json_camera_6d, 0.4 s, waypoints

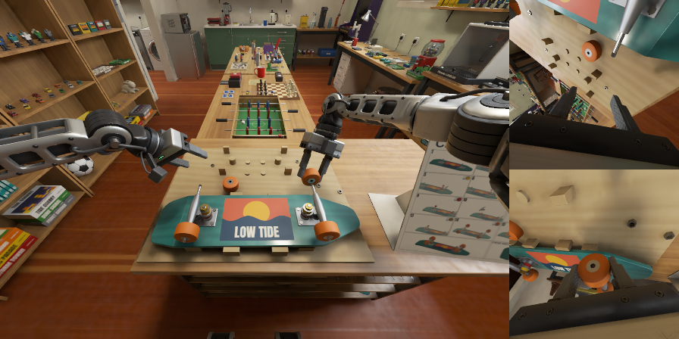R 169 19 517, -29 93 21, 94 24 25, 53. L -177 -30 497, 43 20 88, -87 36 34, 62. Base. Head 0 45. Camera 472, 0 -71 -71
{"right": {"position": [0.169, 0.019, 0.517], "rotation": [-0.184, -0.266, 0.946, 0.939, 0.237, 0.250], "gripper": 0.053}, "left": {"position": [-0.177, -0.030, 0.497], "rotation": [0.248, 0.912, -0.328, -0.867, 0.360, 0.345], "gripper": 0.062}, "base": [0.000, 0.000, 0.000], "head": [-0.002, 0.786]}

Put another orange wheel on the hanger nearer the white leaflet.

{"right": {"position": [0.170, 0.027, 0.521], "rotation": [-0.184, -0.271, 0.945, 0.940, 0.234, 0.250], "gripper": 0.043}, "left": {"position": [-0.178, -0.030, 0.497], "rotation": [0.249, 0.911, -0.327, -0.867, 0.361, 0.345], "gripper": 0.062}, "base": [0.000, 0.000, 0.000], "head": [-0.004, 0.784]}
